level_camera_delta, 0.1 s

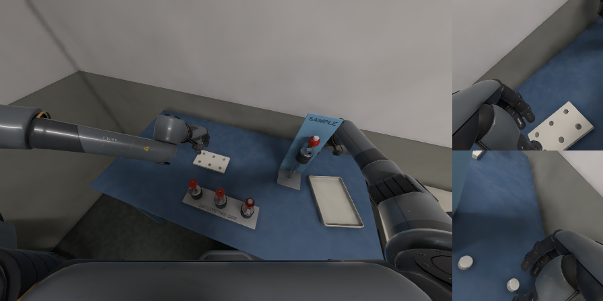R 441 656 501, 0 100 -1, -71 0 70, 35, tips 17 21 124, 26 73 125, 6 72 125, -13 40 67. L -101 484 395, 0 100 0, -38 0 -92, 27, tips 17 -25 124, 25 -68 124, 6 -69 124, -13 -40 67. Base. Head 0 52. Camera 697, 0 79 62, 100 0 0

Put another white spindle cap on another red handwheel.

R496518496500500500499t500500499i500499500m500500500r500500499 L500500500t500500500i501500500m500500500r500500500 B500500500
